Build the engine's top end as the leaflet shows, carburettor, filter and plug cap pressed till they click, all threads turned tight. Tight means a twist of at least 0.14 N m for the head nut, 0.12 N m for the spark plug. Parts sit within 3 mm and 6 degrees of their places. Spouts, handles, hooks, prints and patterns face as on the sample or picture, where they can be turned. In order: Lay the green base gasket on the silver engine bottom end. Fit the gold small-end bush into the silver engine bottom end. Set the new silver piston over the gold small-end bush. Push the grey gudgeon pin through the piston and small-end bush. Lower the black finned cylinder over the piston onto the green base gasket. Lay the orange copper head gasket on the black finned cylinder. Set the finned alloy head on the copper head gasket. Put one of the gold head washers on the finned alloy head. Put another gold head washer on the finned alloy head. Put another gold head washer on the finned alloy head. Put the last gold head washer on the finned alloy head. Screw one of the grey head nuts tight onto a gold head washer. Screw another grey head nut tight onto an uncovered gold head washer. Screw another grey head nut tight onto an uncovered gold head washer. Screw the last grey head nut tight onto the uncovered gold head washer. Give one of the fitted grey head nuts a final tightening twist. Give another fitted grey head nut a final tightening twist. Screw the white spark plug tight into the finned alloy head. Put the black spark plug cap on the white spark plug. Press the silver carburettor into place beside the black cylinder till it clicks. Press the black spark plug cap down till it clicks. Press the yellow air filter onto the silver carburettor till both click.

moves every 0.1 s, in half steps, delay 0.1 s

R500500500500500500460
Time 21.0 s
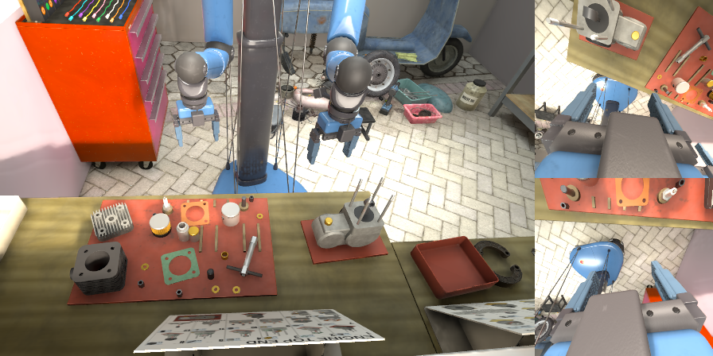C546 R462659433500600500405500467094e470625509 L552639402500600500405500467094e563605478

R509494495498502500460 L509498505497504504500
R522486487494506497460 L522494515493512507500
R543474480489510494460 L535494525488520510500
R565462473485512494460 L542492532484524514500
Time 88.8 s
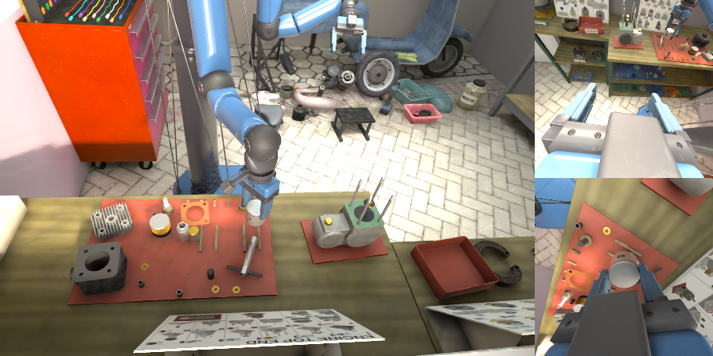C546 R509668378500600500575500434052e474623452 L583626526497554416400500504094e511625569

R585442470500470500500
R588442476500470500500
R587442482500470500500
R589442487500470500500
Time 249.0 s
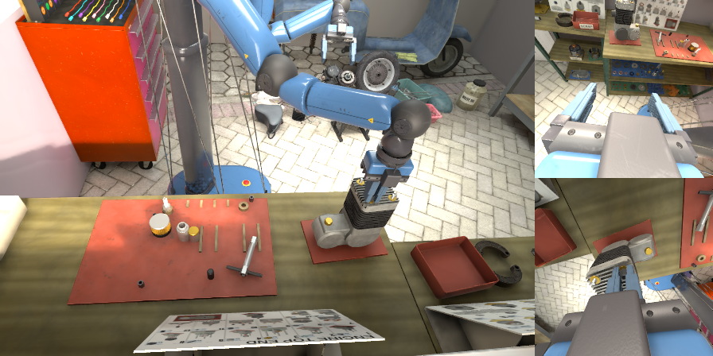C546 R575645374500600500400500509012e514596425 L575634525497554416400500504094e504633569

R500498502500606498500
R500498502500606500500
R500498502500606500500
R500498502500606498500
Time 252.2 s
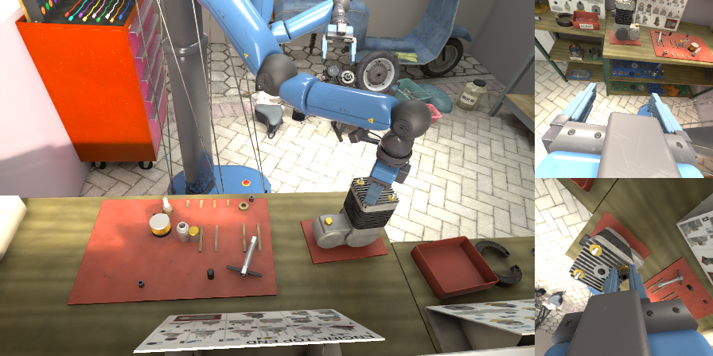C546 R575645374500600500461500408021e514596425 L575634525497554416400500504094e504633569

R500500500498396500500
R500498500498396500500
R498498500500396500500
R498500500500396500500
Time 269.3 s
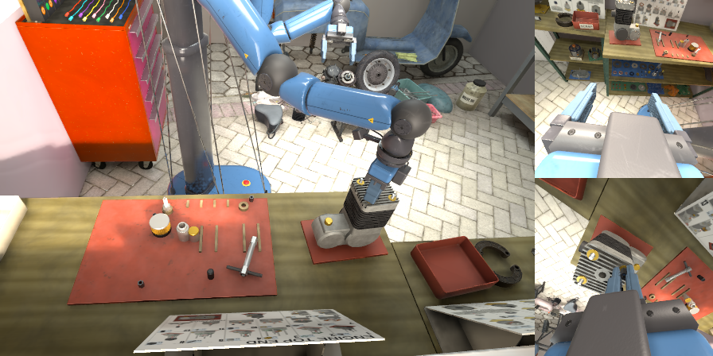C546 R575645374500600500430500429012e514596425 L575634525497554416400500504094e504633569

R500500502500604500500
R500500502500604500500
R500500502500604500500
R500500502500604500500
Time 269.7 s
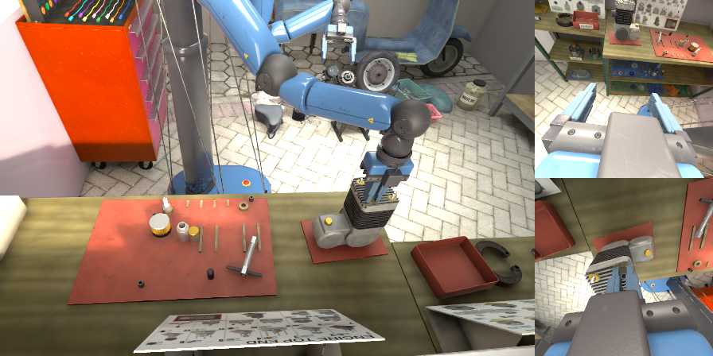C546 R575645374500600500400500501012e514596425 L575634525497554416400500504094e504633569

R500498502500604498500
R500498502500604498500
R500498502500604500500
R500498502500604500500
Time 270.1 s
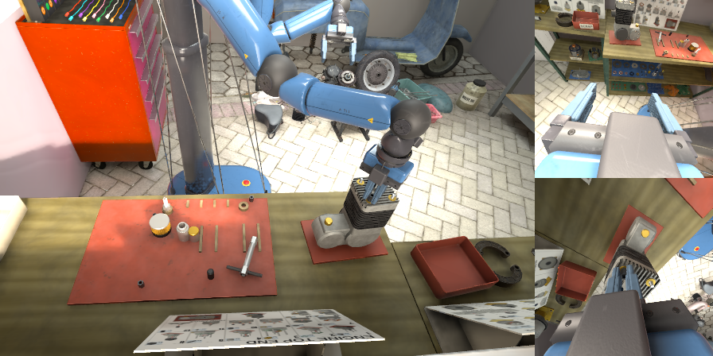C546 R575645374500600500432500573012e514596425 L575634525497554416400500504094e504633569

R500498502500604498500
R500498502500604498500
R500498502500606500500
R500498502500600500510
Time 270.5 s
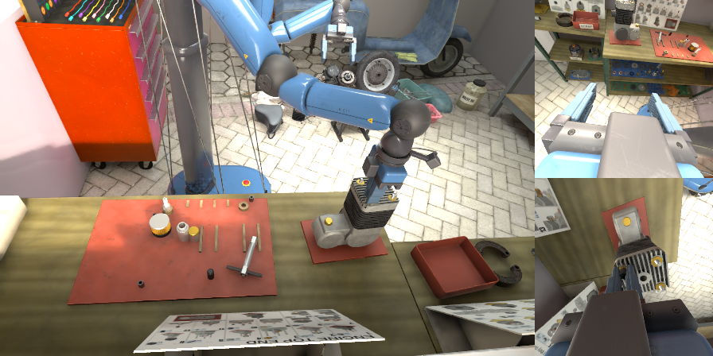C546 R575645374500600500504500600012e514597425 L575634525497554416400500504094e504633569

R500498502500562500509
R500498502500522500500
hold
hold
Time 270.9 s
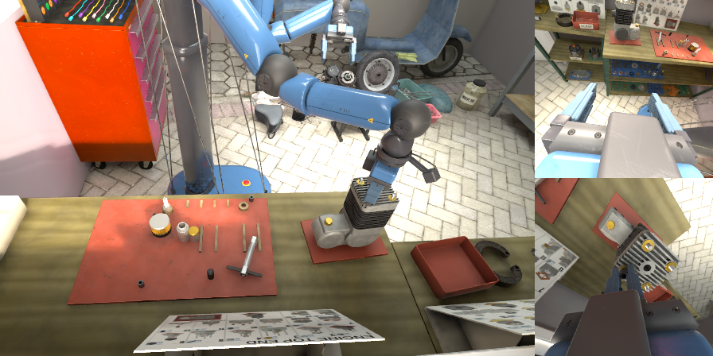C546 R575645374500600500549500587021e514596425 L575634525497554416400500504094e504633569

hold
R500500498500494500500
R498500498500462500500
R498500500500428500500
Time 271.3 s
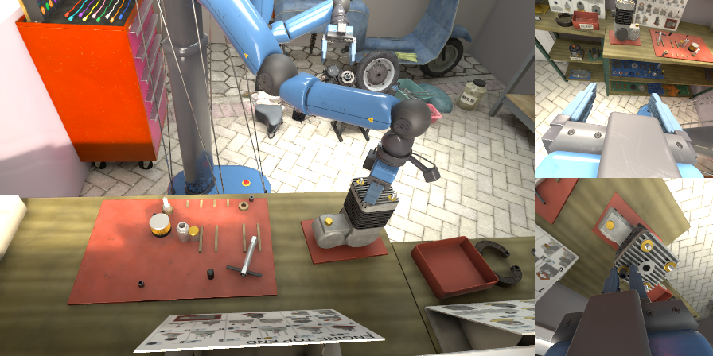C546 R575645374500600500548500588021e514596425 L575634525497554416400500504094e504633569

R500500500500412500500
R500498500500410500500
R500498502500410500500
R500500502500416500500
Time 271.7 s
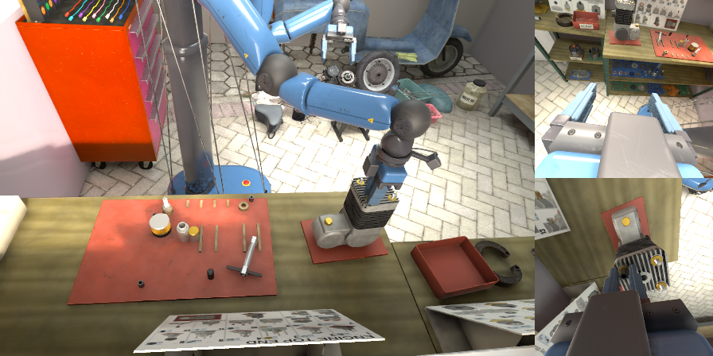C546 R575645374500600500488500599021e514596425 L575634525497554416400500504094e504633569

R500500500500448500500
R500500500500482500500
hold
R500498500500500500479
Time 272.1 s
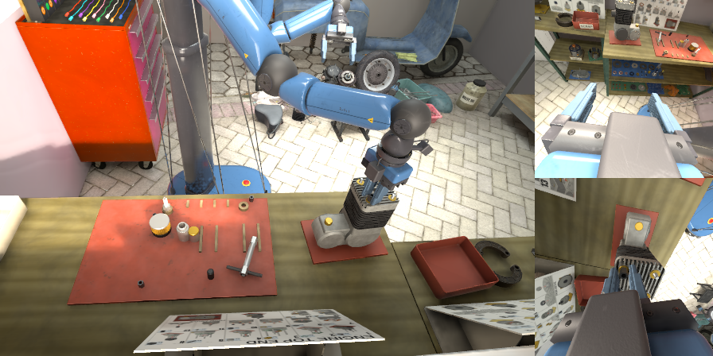C546 R575645374500600500449500586021e514596425 L575634525497554416400500504094e504633569

hold
hold
hold
hold
hold
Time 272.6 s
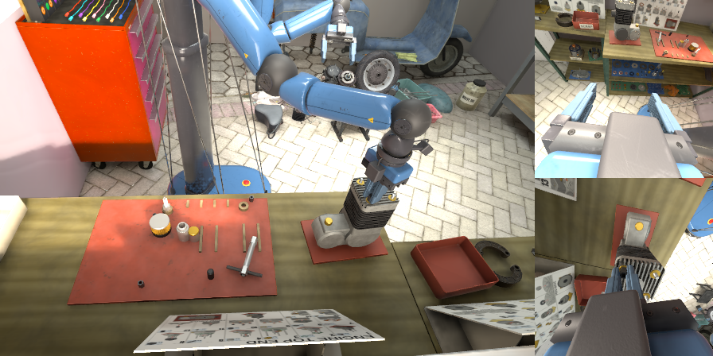C546 R575645374500600500449500586013e514596425 L575634525497554416400500504094e504633569

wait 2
R498500500500524500500
R498500500500544500500
R500500500500532500500
R500500502500512500500
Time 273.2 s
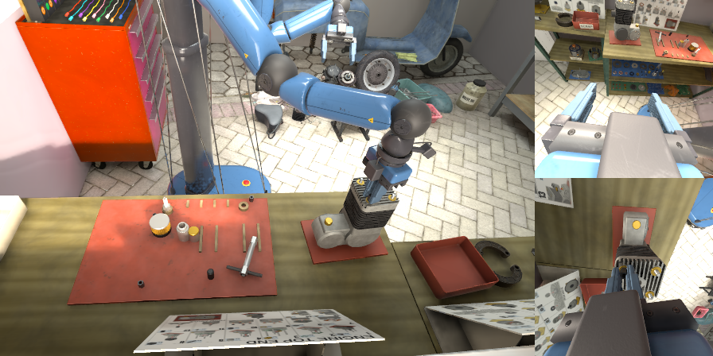C546 R575645374500600500464500593013e514596425 L575634525497554416400500504094e504633569

hold
hold
R500500502500502500510
R500500500500502500507
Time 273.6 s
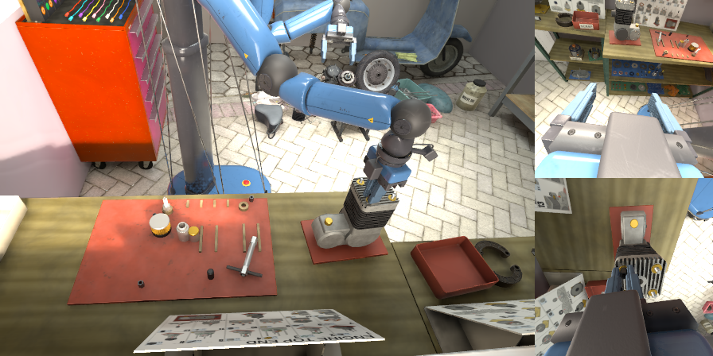C546 R575645374500600500468500595013e514596425 L575634525497554416400500504094e504633569

R500500500500500500500
hold
hold
hold
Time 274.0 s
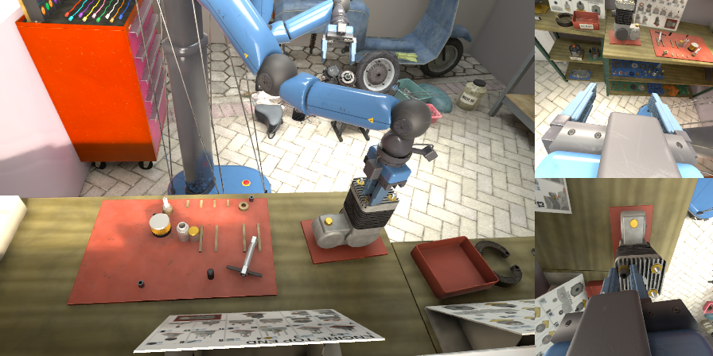C546 R575645374500600500468500595020e514596425 L575634525497554416400500504094e504633569

hold
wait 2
R500480502
R498464502500496500505
R488466502500478500500
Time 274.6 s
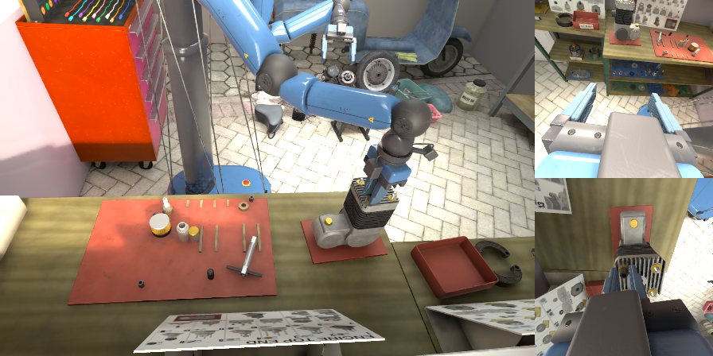C546 R575643374500600500469500595020e514596425 L575634525497554416400500504094e504633569

R475476502500458500500
R467488505500442500500
R460496508500434500500
R458502508500430500500
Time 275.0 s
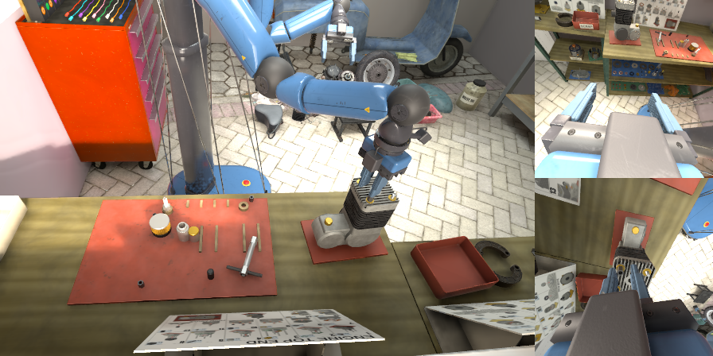C546 R571638375500600500442500582025e512599425 L575634525497554416400500504094e504633569

R460508508500428500500
R460520510498428500500
R458528512498428500500
R456532514498428500500
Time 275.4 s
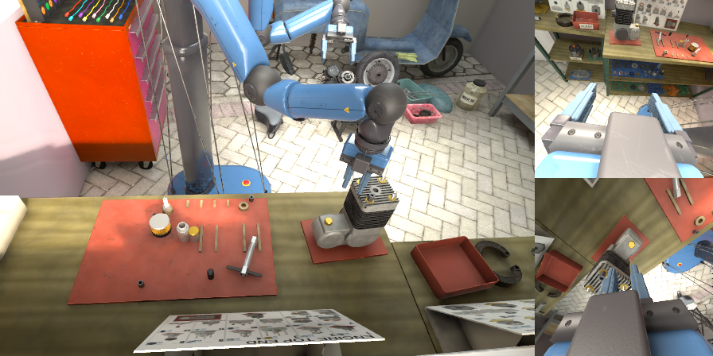C546 R562640377501600499408502540025e505607428 L575634525497554416400500504094e504633569

R458534514498428502500
R457536516498428502500
R455536518500428502500
R455536520502428502500
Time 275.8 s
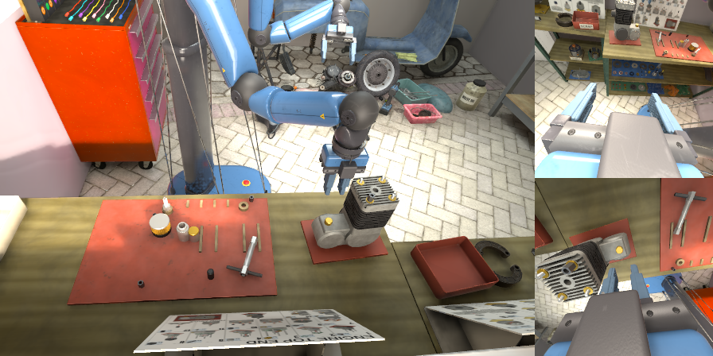C546 R552648380502600498401501485025e497615434 L575634525497554416400500504094e504633569

R455536520501428504500
R456536522502430502500
R456534524502430502500
R454534524500428502500
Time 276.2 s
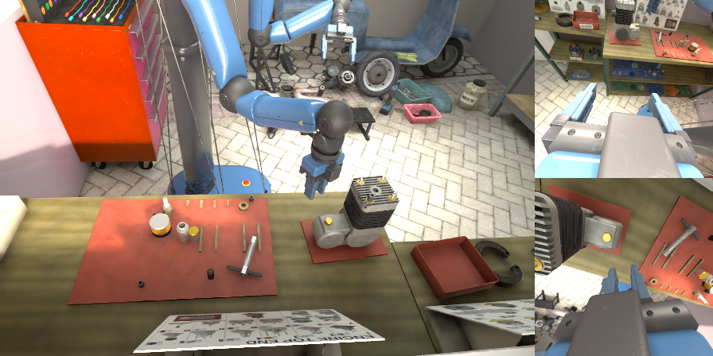C546 R542656385501600500424501435025e489621439 L575634525497554416400500504094e504633569

R454536526500428500500
R454536528500428500500
R453536530500428500500
R453536530500428500500
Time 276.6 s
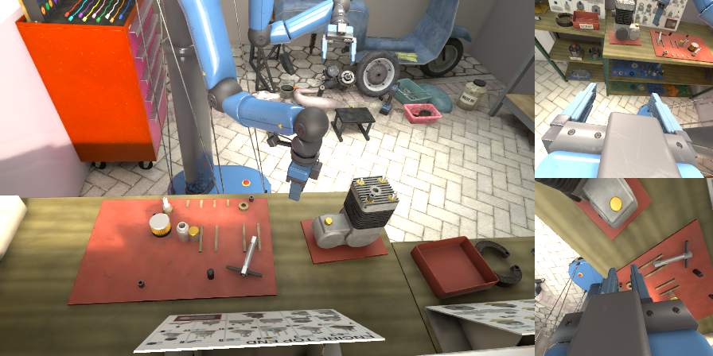C546 R532664390500600500470500405025e480627447 L575634525497554416400500504094e504633569

R453536532500428500500
R455536534500428500500
R455534534500428500500
R452534536500428502500
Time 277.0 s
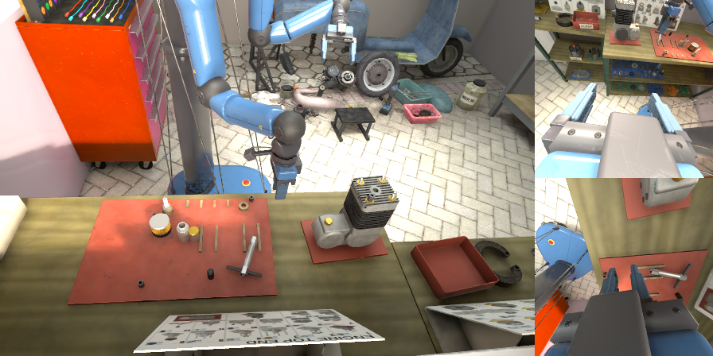C546 R521672397500600500525500403025e470631457 L575634525497554416400500504094e504633569

R452536537498430500500
R454536540500430500500
R456534540500430500500
R461530535500438500500
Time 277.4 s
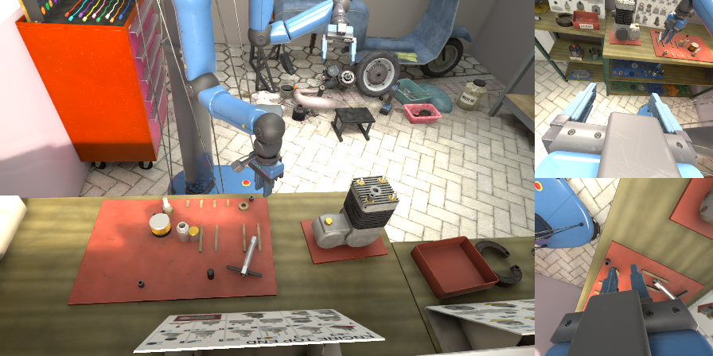C546 R511680406500600500572500430025e461632467 L575634525497554416400500504094e504633569

R468526528500450500500
R482524516500472500500
R493520505
R500512500500498502500
